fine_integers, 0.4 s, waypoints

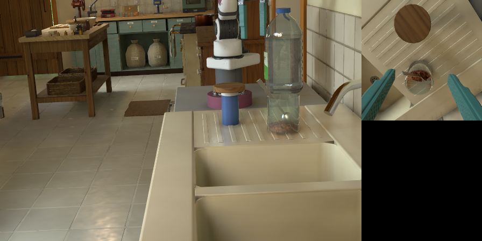R 311 -229 1155, 0 0 -100, 0 100 0, 80. Camera 1400 -1573 1329, -71 66 -25, 69 72 -5
31059,-22906,115488,-5,31395,-1,8000

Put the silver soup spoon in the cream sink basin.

31638,-23301,114589,-1230,31370,5,4000
